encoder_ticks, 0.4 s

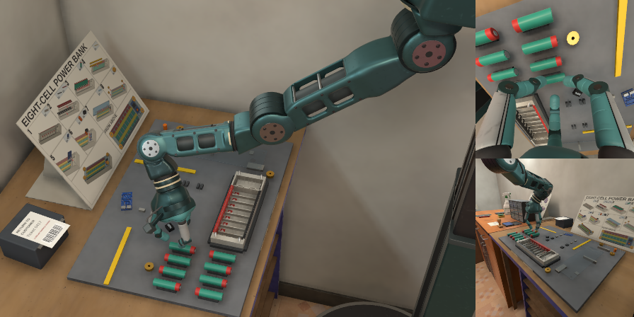R joints -19 49 32 34 -102 61, 532 217 76, 0 -1 -100, 75 -66 1, 33, tips 0 -25 152, 22 13 153, -22 13 153. Torso joints 823. Base. Camera 78 1125 1267, 23 -69 -68, -95 -31 0
1833,2609,2411,2435,889,2744,33,0,-25,152,22,13,153,-22,13,153,823,0,0,2048

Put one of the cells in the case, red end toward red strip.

1745,2508,2612,2490,1138,3214,33,0,-25,152,21,13,153,-22,12,153,823,0,0,2048
